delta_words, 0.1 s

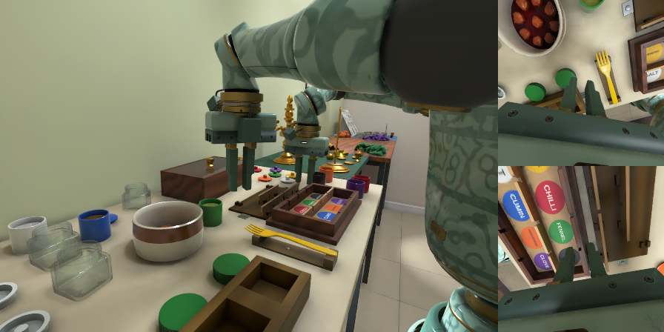R 162 195 701, 0 100 -1, -85 1 53, 22. L -12 130 429, 0 100 0, 91 0 41, 15. Base. Camera 265, 1 22 97, 100 -3 0

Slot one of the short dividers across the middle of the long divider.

R left 14 down 4 away 42 ccw 1 L right 0 B500500500
